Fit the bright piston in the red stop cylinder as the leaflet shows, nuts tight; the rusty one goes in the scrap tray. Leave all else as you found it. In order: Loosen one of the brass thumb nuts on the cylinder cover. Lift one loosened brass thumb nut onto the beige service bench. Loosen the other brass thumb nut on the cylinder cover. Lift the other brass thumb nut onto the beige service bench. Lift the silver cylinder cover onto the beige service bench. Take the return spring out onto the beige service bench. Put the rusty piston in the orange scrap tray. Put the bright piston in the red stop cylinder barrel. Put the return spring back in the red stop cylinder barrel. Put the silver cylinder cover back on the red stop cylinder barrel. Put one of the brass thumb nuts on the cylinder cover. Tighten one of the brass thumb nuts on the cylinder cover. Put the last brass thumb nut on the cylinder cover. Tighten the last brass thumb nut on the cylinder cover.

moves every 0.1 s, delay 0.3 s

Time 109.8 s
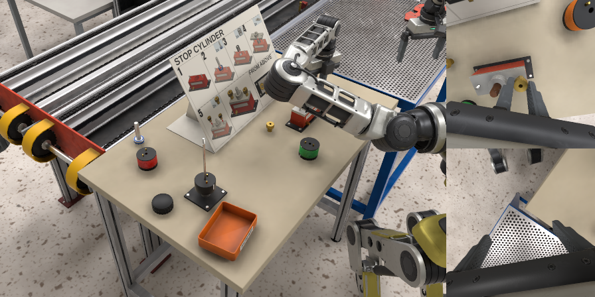C543 R651685549500600500401500484110e721641535 L571704533500600500582500557024e535650471

L500500500500445500500
L500500500500445501500e501496499
L500500500500445501500
L500500500500445500500
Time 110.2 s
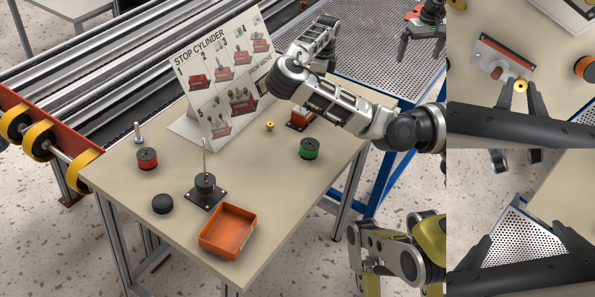C543 R651685549500600500401500484110e721641535 L571704533501600500503500600024e536647470

L500500500500445500500
L500500500500445500500
L500500499500445500500e502496499
L500500499500445500500
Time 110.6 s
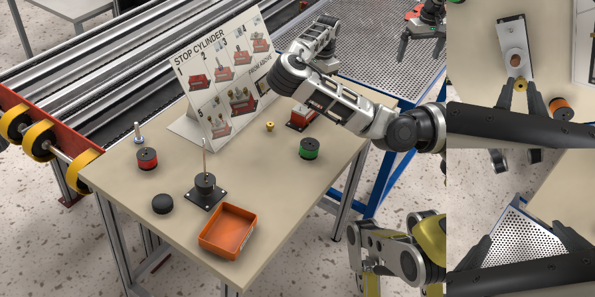C543 R651685549500600500401500484110e721641535 L571704533500600500428500569024e537645470

L500500499500445501500
L500500499500445501500
L500500499500445500500
L500500499500445500500
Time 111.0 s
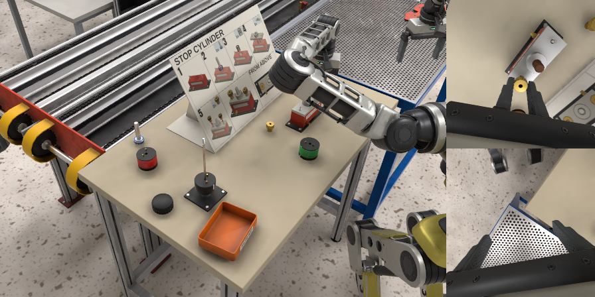C543 R651685549500600500401500484110e721641535 L571704533500600500400500493024e539642469

L500500499500446500500e505492500
L500500499500446500500
L500500499500445500500
L500500500500445500500
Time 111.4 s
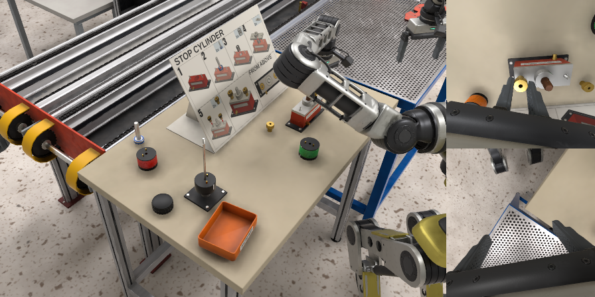C543 R651685549500600500401500484110e721641535 L571704533500600500431500428024e541638469

L500500500500445500500
L500499500500445500500
L500499500500445500500
L500499500500457500500e508491500
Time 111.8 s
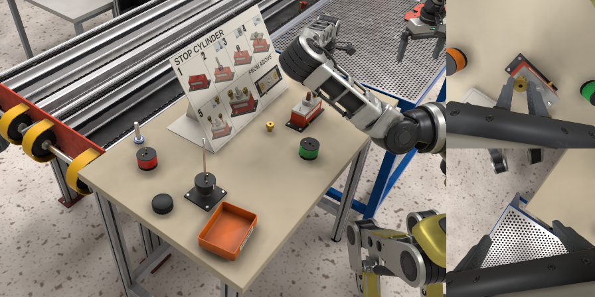C543 R651685549500600500401500484110e721641535 L571704533500600500507500400024e545632468

L500499500500480500500
L500499500500495500500
hold
hold
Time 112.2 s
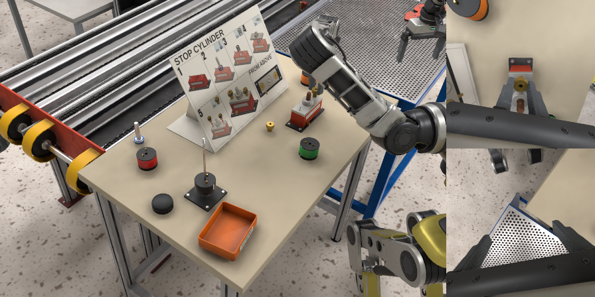C543 R651685549500600500401500484110e721641535 L571704533500600500569500427024e548628468

L500499500500500500510
L500499500500500500508
L500500500
hold
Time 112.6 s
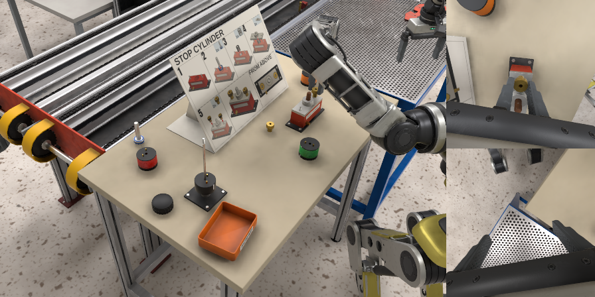C543 R651685549500600500401500484110e721641535 L571704533500600500570500429029e548628468

L500501500500513500500
L500501500500535500500
L500501499499550500500
L500500500499554500500
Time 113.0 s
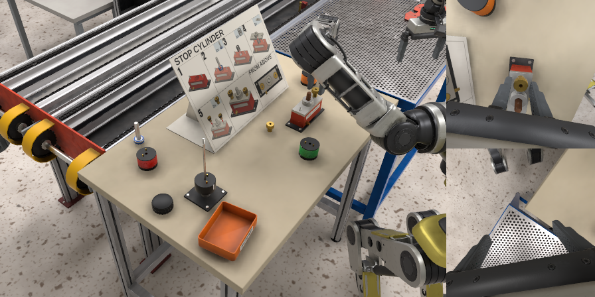C543 R651685549500600500401500484110e721641535 L571704533500600500568500427032e548629468

L500500500500555500500
L500501500500555500500
L500501500500555500500
L500500500500555500500
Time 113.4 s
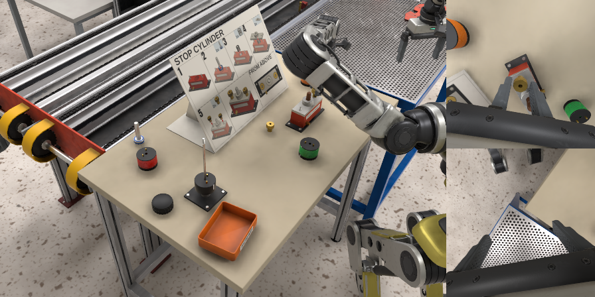C543 R651685549500600500401500484110e721641535 L571704533500600500501500400032e543634469

L500500500500555500500
L500500500500555499500
L500500500499555500500
L500500500500555500500e495511503
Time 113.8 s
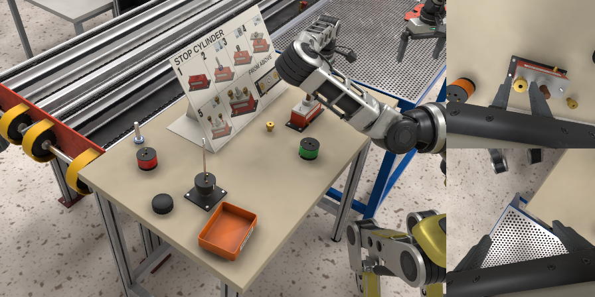C543 R651685549500600500401500484110e721641535 L571704533500600500426500433032e540639469

L500500500500555500500
L500501500500555500500
L501500500500554500500
L500500500500554500500
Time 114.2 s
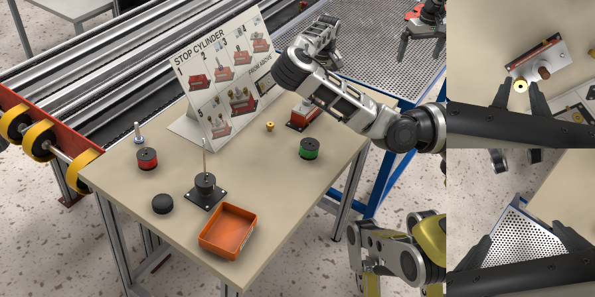C543 R651685549500600500401500484110e721641535 L571704533500600500401500510032e538644470

L500500500500555500500
L500500500500555500500e497508502
L500500500500555500500
L500500500500555500500
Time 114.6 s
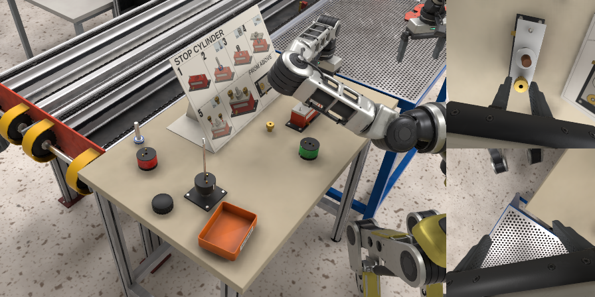C543 R651685549500600500401500484110e721641535 L571704533500600500440500580032e537646470

L500500500500555500500
L500500500500555500500e498507502
L500500500500555500500
L500500500500555500500
